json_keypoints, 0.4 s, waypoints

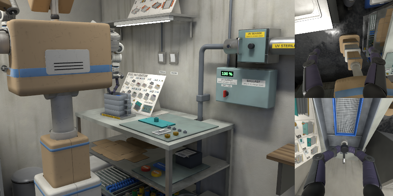R 421 -490 164, 19 4 -98, -22 97 -1, 16, tips 0 -15 146, 0 18 146. L 431 124 398, 1 0 -100, -1 -100 0, 126, tips 0 75 146, 0 -74 147. Base. Camera -1263 429 458, 80 -58 -18, -59 -81 -1
{"right": {"points": [398.7, -494.9, 282.0, 425.1, -507.9, 164.3, 417.1, -473.0, 164.1], "thumb": [0.0, -14.8, 145.7], "index": [0.0, 17.6, 145.9]}, "left": {"points": [430.3, 124.7, 518.1, 430.1, 51.2, 398.4, 431.7, 197.3, 397.9], "thumb": [0.0, 74.5, 146.0], "index": [0.0, -74.1, 146.5]}, "base": [0.0, 0.0, 0.000]}

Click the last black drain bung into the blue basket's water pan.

{"right": {"points": [398.1, -495.1, 272.2, 422.9, -500.9, 154.5, 418.1, -480.3, 154.4], "thumb": [0.0, -0.2, 139.7], "index": [0.0, -4.4, 136.9]}, "left": {"points": [430.1, 124.4, 518.0, 429.9, 51.0, 398.2, 431.4, 197.1, 397.8]}, "base": [0.1, 0.0, 0.000]}
